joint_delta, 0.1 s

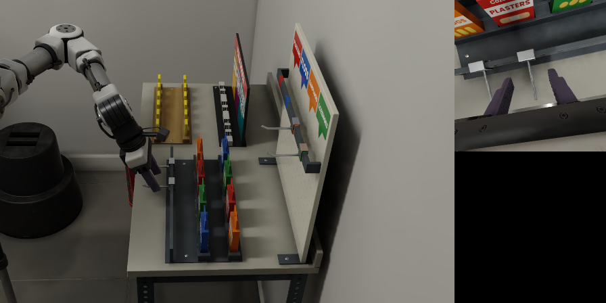R joints -71 88 93 141 -64 -81 -72, 636 3 56, 40 0 -91, 0 -100 0, 56. Torso joints 663. Base. Camera 677 -1064 971, 10 79 -61, 99 -8 6

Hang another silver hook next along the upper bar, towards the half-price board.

R509484534481535514503468 B500500500
